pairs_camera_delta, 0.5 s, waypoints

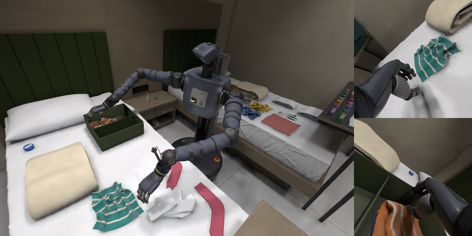R -613 22 1234, -39 85 37, -75 -6 -65, 31, tips 15 24 124, 21 70 125, 4 69 126, -12 70 121, -28 72 109. L -141 360 792, -9 84 54, 78 -27 56, 31, tips 15 -24 125, 21 -70 125, 4 -70 125, -12 -71 121, -27 -73 109. Base. Camera 1437, 7 -83 -56

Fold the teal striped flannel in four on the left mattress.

R: position x=+67 y=-105 z=-46 rotation rx=+8.3 ry=+1.5 rz=-14.8 grip=+1 thumb thumb_x=+1 thumb_y=-1 thumb_z=+0 index index_x=+0 index_y=+0 index_z=+0 middle middle_x=+0 middle_y=+1 middle_z=+0 ring ring_x=+0 ring_y=+0 ring_z=+0 little little_x=+0 little_y=+0 little_z=+0 | L: position x=+0 y=+0 z=+0 grip=-1 thumb thumb_x=+0 thumb_y=+0 thumb_z=+0 index index_x=+0 index_y=+0 index_z=+0 middle middle_x=+0 middle_y=+0 middle_z=+0 ring ring_x=+0 ring_y=+0 ring_z=+0 little little_x=+0 little_y=+0 little_z=+0 | base forward=+0 left=+0 turn_left=+0.0
